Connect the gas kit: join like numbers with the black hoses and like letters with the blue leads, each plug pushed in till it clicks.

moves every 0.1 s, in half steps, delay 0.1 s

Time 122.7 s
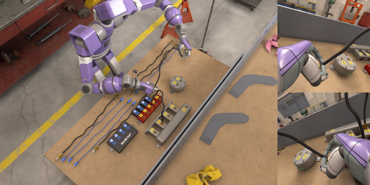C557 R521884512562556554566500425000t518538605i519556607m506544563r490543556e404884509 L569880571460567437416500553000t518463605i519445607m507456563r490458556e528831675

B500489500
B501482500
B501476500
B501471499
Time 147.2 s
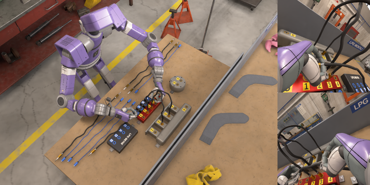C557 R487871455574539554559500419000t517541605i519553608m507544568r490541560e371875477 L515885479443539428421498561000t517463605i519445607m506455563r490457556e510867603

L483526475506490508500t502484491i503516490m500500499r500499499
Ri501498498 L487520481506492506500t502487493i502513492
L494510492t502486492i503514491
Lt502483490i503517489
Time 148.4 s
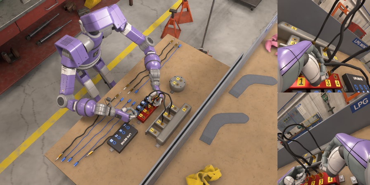C557 R487871455574539554559500419000t518541606i519553608m507544568r490541560e371875477 L513889475446539426418493556000t517463605i519445607m506455563r490456556e505873598

L500512500
L502514500
L502512500
hold
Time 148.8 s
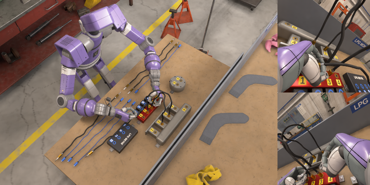C557 R486871455574539554559500419000t518541606i519553608m507544568r490541560e371875477 L513890475446539426418493557000t517463605i519445607m506455563r490456556e504873599

hold
hold
L500500498
L500494498
L500488496
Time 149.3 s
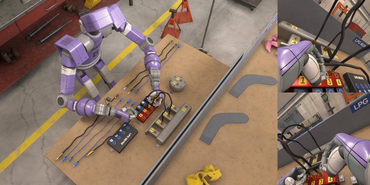C557 R487871455574539554559500419000t518541606i519553608m507544568r490541560e371875477 L513890476446540426418493557000t517463605i519445607m506455563r490456556e505873599

L500484496
L500486496
hold
hold
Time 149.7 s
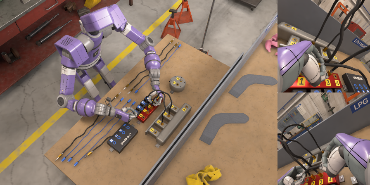C557 R487871455574539554559500419000t518541606i519553608m507544568r490541560e371875477 L513888475446540426418493556000t517463605i519445607m506455563r490456556e505873599

R494500494t500499500i500499499 L502492506496500498500
R489498487t500494501i500506500m500500502r500499502 L503488514496500496500
R475494479498498504500t500488502i499512500m500499504r500499505 L501488528500500492500
R461490468494496510500t499487502i498514500r500499505 L498492540505500486500t504475482i506524481
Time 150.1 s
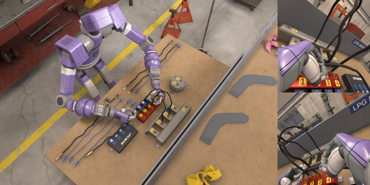C557 R485870453574539554559500419000t518538606i519555608m507544569r490541561e370875477 L513887477447540425418495556000t517463605i519445607m506455563r490456556e505873600

R448484460487492515500m499500504 L494502550511500482500t504478486i505521485m500500499r500500499
R438480453483488519500t500496499 L488514552519500483500t503480488i504520487
R430478451481486523500 L486520551525500483500t504479487i505521486
R424478451477486527500m500500501 L484526551529500481500t504476484i505523483
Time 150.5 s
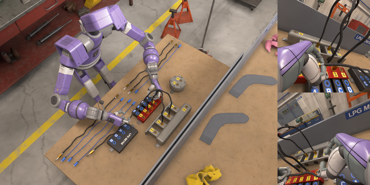C557 R472867443565554554565499424014t517527607i517567608m506544574r490540566e363866472 L511889488453554430417500556000t517463606i519445608m506455562r490456555e504873609

R424482457477488527500 L484526547529502481500t505473481i506525480m500500501e509486526
R418486458475488527500 L486524547529502479500t505472479i507526478r500500501e513484523
R415492464475488527500 L488522546529502479500
R411498466475490525500 L488522546529502479500t505474481i506525480
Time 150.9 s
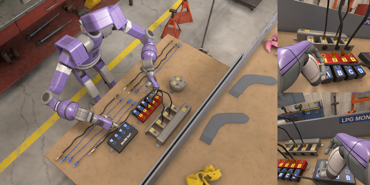C557 R454865434547574548571500430014t517527606i517567608m506543574r490540566e355853467 L509895500463574444417500556000t517462605i519444608m506455563r490456555e506871615

R409506470473492525500 L490518542529504479500
R409518474473494527500 L490518538531504479500t505473479i507526478
R415530472473496525500 L495514534531504479500
R423544469473498525500 L495512530531504479500
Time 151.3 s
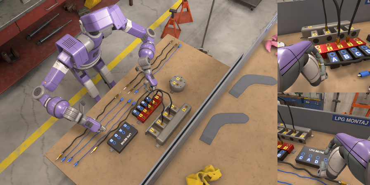C557 R434867426529590533575499434014t517527606i517567608m506543574r490540566e344844469 L507900509475590463418501558000t517462605i519444608m506455563r490456556e507869616

R440554461473500525500 L495508522529504479500
R458562454473502525500 L497506514529504479500t504476483i506524482m500500499r500500499
R484564443475502525500 L500504508529506479500t504480487i505521486e512488458
R507558438475502523500e523474473 L500506506527506479500t503483490i504517489m500500498r500500498e510488458
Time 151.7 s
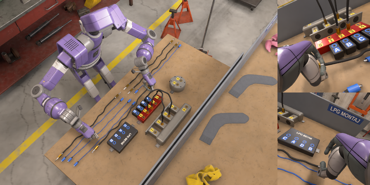C557 R422880417512598514575500434014t517527606i517567608m506543574r490540566e340845472 L507902515489598485420500560000t517463606i519445608m506455562r490456556e509867612

R517544443479502517500 L500512502521504483500t502485491i503516490m500500499r500500499
R518530457485502511500 L498520500517502489500t502486492i503515491
R513514475492500506500 L498528500m500500501r500500501
R509506488496500502500 L500532500504500498500
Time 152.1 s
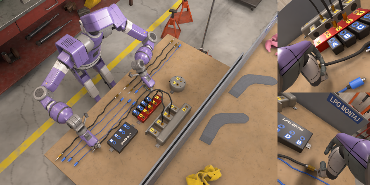C557 R424888406501600501575500433014t517527606i517567608m506543574r490540566e346843467 L507905516499600499422500563000t517463606i519445608m506455561r490456554e510866604

L500528502
L498516500
L500508500
hold
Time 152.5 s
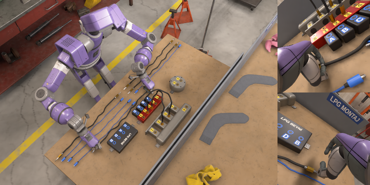C557 R425889405500600500575500433014t517527606i517567608m506543574r490540566e348844467 L507910516500600500422500562000t517464606i519445608m506455562r490456555e509868604

hold
hold
R500528508500496502500t500502500i500497499
R497556516500492502500t501510497i502490496m500500498r500500498
R495574520500490500500t500503499i501497499m501500500r500500501
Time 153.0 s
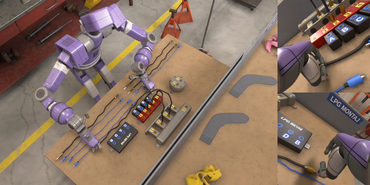C557 R425890405500600500575500434013t517527606i517567608m506543574r490540566e348845467 L507910516500600500422500562000t517464606i519445608m506455562r490456555e509868604

R495578518498490500500t501511496i502490496m500500498r500500498
R497566512500494500500t499496502i499503502m500500501r500500501
R500548506
R502524500
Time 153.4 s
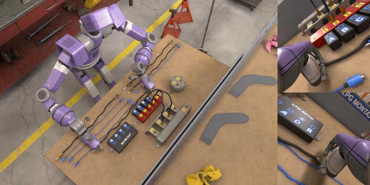C557 R424906409499600500579500439000t518536604i519559605m506543573r490540565e347851470 L507910516500600500422500562000t517464606i519445608m506455562r490456555e509868604

R502508498t500497501
R508500492
R515500487
R521502485
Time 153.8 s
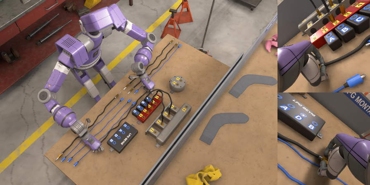C557 R425909408500600500579500439009t517529607i518564608m506543574r490540566e349853470 L507910516500600500422500562000t517464606i519445608m506455562r490456555e509868604

R521502487
R518500503
R513502521
R507502518
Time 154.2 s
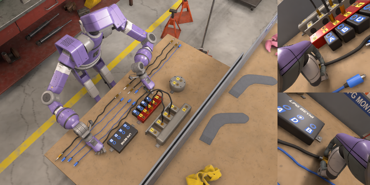C557 R429910406500600500579500439010t517529607i518564608m506543574r490540566e354856469 L507910516500600500422500562000t517464606i519445608m506455562r490456555e509868604

hold
hold
hold
R498502502500486500500
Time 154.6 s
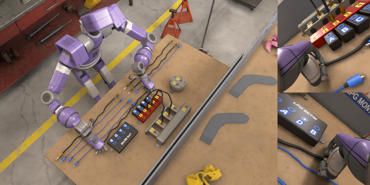C557 R430910409500600500579500439010t517529607i518564608m506543574r490540566e353856469 L507910516500600500422500562000t517464606i519445608m506455562r490456555e509868604

R498502504500474500500t500503500i500497500
R498502502500478500500t500505500i500495500
R500504500
Ri500495500
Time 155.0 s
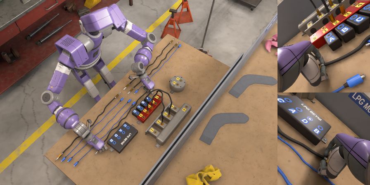C557 R429910409500600500587500450005t517532607i518561608m506543574r490540566e353855469 L507910516500600500422500562000t517464606i519445608m506455562r490456555e509868604

Rt500502500i500495500
Ri501495500
Rt500502500i500497500
Rt501504497i501494497
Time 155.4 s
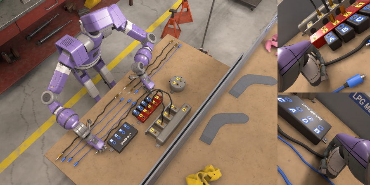C557 R430911409500600500587500450001t517534607i518557609m506543574r490540566e353856469 L507910516500600500422500562000t517464606i519445608m506455562r490456555e509868604

Rt502516490i503484489m500500498r500501498
R500496502t504526481i506476480m500500497r500500497
R500492500t504528480i506475479m500500497
Rm500500497r500500497
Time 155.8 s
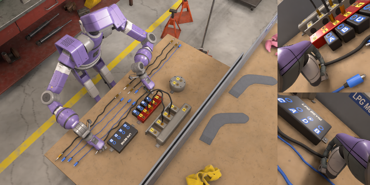C557 R429910409500600500587500450000t518536605i519555607m506543572r490540564e353855469 L507910516500600500422500562000t517464606i519445608m506455562r490456555e509868604

R500496500i506475480m500500497r500500497
Rm500500497
Ri506474479m500500497r500501497
Rm500500497
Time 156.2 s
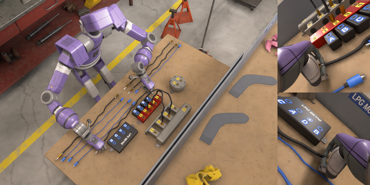C557 R429909409500600500587500450000t518537605i519555607m506543568r490540560e353855469 L507910516500600500422500562000t517464606i519445608m506455562r490456555e509868604

R500500500502500498500m500500497r500501497 L500496500498500500500
R500496500504502496500 L500494498494500504500
R502492502510502492500m500501498r500501498 L498490498490500510500
R502488502519502489500 L498486500483500513500
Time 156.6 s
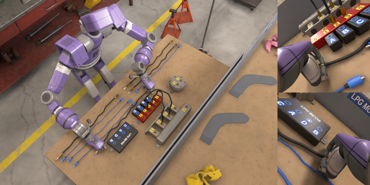C557 R429909409502600502586500450000t518537605i519555607m506543565r490542557e353855469 L507909515498600497422500562000t517464606i519445608m506455562r490456555e509868605

R502486502525504485500 L498484498477498517500
R502482504529504483500m500501499r500501499 L498482496473498521500
R504480504531504481500 L496480496471498523500e500494544
R506480506533504479500 L494478494469498523500e498492542
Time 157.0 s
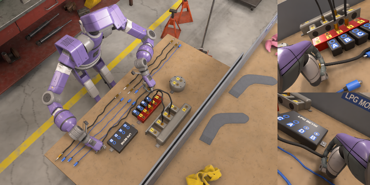C557 R430905411513597521585500448000t518537605i519555607m506545563r490543556e355856468 L506905514484597480421500562000t517464606i519445608m506455562r490456555e508868612

R508478510531504479500 L494478490471498523500
R509476512531506479500 L493478488471498523500
R517474519531506481500 L495478486471498523500
R527468523527508481500 L499476484473498521500
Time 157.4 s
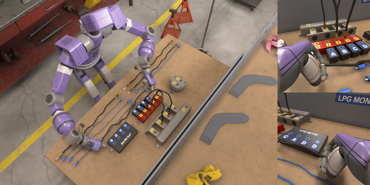C557 R433900414529586542583500444000t518537605i519555607m506545563r490543556e359858468 L504900511469586459420500560000t517464606i519445608m506455562r490456555e507867620

R543462534525510483500 L507474480473500521500
R554460542523510483500 L513472477475500517500
R566458549521512483500 L517468473479500515500t502482490i503517489
R574458553519514485500e494510510 L519468467481500515500t503480487i504520486
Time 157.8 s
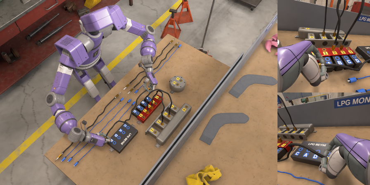C557 R443891422543572554579500438000t518537605i519555607m506545563r490543556e359860469 L505894506458572444420500560000t517464606i519445608m506455562r490456555e506868623

R578460557517514487500 L522468461481502515500t503478486i504521485
R577464559517514485500 L520472457481502513500
R579466562517516483500 L520476453481500513500
R579468562515516483500 L520480451483500513500
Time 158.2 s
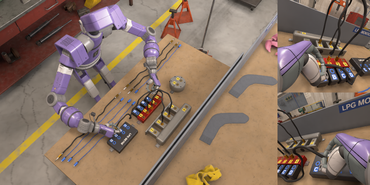C557 R461882435556560558572500430000t518537605i519555607m506545563r490543556e359863471 L509887497450558436421500561000t517463606i519445608m506455562r490456555e508867619

R579470562515514485500 L518486451483502511500
R577470559515514485500 L520490449483502511500
R572470555513514485500 L518496451485500511500e508494456
R558474545511512486500 L516500459488500509500e508492462
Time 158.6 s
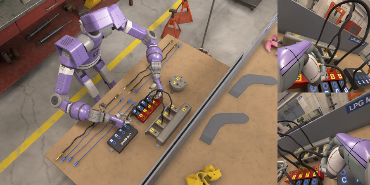C557 R478875448568547556564500423000t518537605i519555607m506545563r490543556e363868473 L513883486444546430422500562000t517463606i519445608m506454562r490456555e509867610

R543480534506508490500 L511502468492500508500t504476484i505522483
R527488521504506494500 L507502480494500504500t505474481i506524480
R514494511 L504500490t505472478i506526477
hold
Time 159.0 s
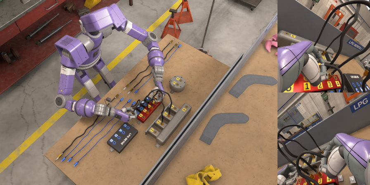C557 R486871455574540554559500419000t518537605i519555607m506545563r490543556e369872475 L516883480442539428422500563000t517463606i519445608m506454562r490456555e510866604

R500500500500500498500 L500500500t505472479i507526478
hold
hold
hold
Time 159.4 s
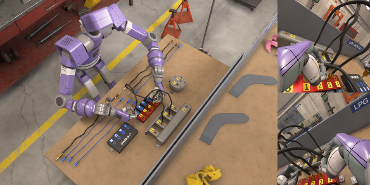C557 R487871455574539554559500419000t518537605i519555607m506545563r490543556e369873475 L516883480442539428422501563000t516462605i519444608m506454562r490456555e510866603

hold
hold
Lt506477484i506524482
Lt505480488i505521486m500500498r500499499
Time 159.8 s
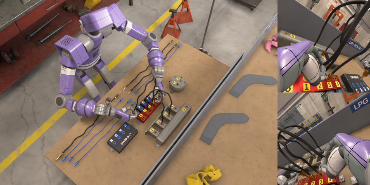C557 R487871455574539554559500419000t518538605i519555607m506545563r490543556e369873475 L516883480442539428422501563000t516462605i519445608m506454562r490456555e510866603

Lt504484491i504517489r500499498
Lt503486493i503515491m500500499r500500499
Lm500500501
hold
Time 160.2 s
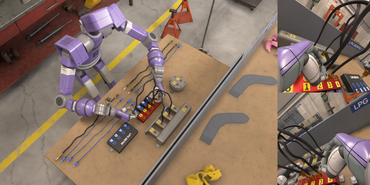C557 R487871455574539554559500419000t518537605i519555607m506545563r490543556e369873475 L516883480442539428422500563000t516463606i519445609m506454560r490456554e510866603

hold
L502502504506500506500m500500501r500500501
L506502508511498513500
L510502508513498515500
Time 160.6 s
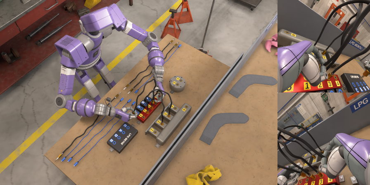C557 R487871455574539554559500419000t518537605i519555607m506545563r490543556e369873475 L516884480441539429422496562000t516463606i519445609m506454562r490456555e510866603

L510502508511498513500
L506500504506498508500
hold
hold
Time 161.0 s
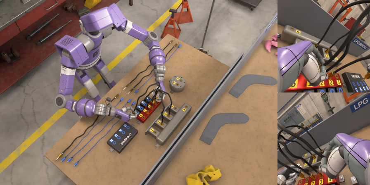C557 R487871455574539554559500419000t518537605i519555607m506545563r490543556e369873475 L517884482439538430422486561000t516463606i519445609m506454562r490456555e511864604

hold
hold
hold
hold
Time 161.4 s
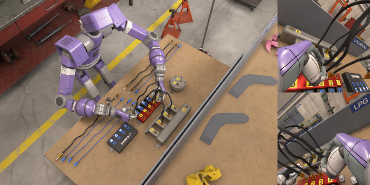C557 R487871455574539554559500419000t518537605i519555607m506545563r490543556e369873475 L517884482439538430422486561000t516463606i519445609m506454562r490456555e511864604

L502504502
L504508504500502498500
L504512504
L502510502
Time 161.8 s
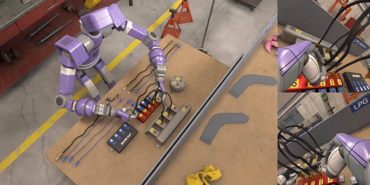C557 R487871455574539554559500419000t518537605i519555607m506545563r490543556e369873475 L518885482439539431422487561000t516463606i519445609m506454562r490456555e511865604

L500510502
L502508502
L502506500
L500502500
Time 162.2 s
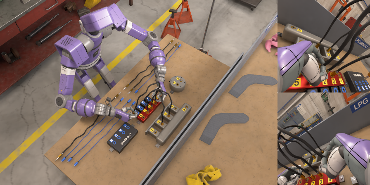C557 R487871455574539554559500419000t518537605i519555607m506545563r490543556e369873475 L518887483439539431422487561000t516463606i519445609m506454562r490456555e511865604

Lt503485491i503516489
Lt503484491
Lt503483490i503517488
L502500502i504518488
L504502504t504482489i504518487
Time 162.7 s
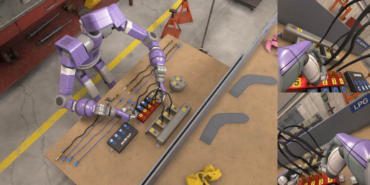C557 R487871455574539554559500419000t518537605i519555607m506545563r490543556e369873475 L518887483439539431422487561000t516463606i519445609m506454562r490456555e511865604

L506502506
L506504506t504481488i504519486
L504508504
L500512502t504480488i504520486
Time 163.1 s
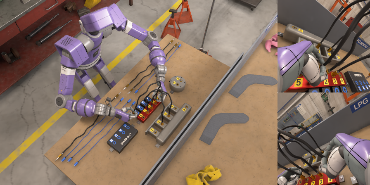C557 R487871454574539554559500419000t518537605i519555607m506545563r490543556e369873475 L519888483439539431422487561000t516463606i519445609m506454562r490456555e511865605

R504500496500502502500 L500516500t504478486i504521484
R512502491500506502500 L500522500t505476484i505523481
R525502481498510502500 L500532500t505474481i506525478
R539500470498512502500 L500538500t505472479i506527476
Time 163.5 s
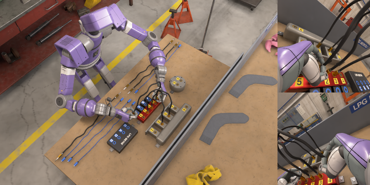C557 R488871454575540553557500418000t518537605i519555607m506545563r490543556e370873475 L519890483439538431422487561000t517463606i519445609m506454562r490456555e510866604

R554500456500514500500 L500546504
R564502449502514498500 L502552504i506527477
R572502447502512496500 L502538504
R576504447500510496500 L502534504
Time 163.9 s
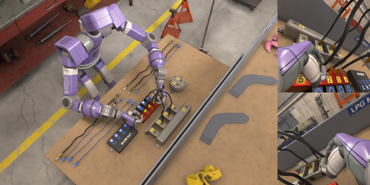C557 R498871445580539546550500413000t518537605i519555607m506545563r490543556e382874474 L519893483439537430422488562000t517463605i519445608m506454562r490456555e509868603

R580508451500506498500 L502522504506500500500
R582510458 L502510506
R577518471500496500500 L502508504
R565524487498488502500 L502508504
